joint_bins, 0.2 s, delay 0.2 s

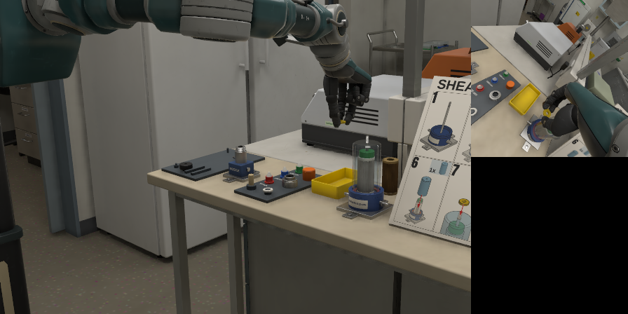R joints 63 89 -73 106 82 -44 8, 495 -394 182, 1 1 -100, 98 21 1, 13, tips 15 32 124, 24 59 125, 7 61 124, -10 41 60, -21 41 54. Torso joints 837. Base. Camera -475 -1179 462, 63 72 -27, 74 -67 -4

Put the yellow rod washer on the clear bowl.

124 126 126 121 132 134 120 0 128 128 128 128 128 128 128 128 128 128 128 128 128 128 128 128 128 128 128
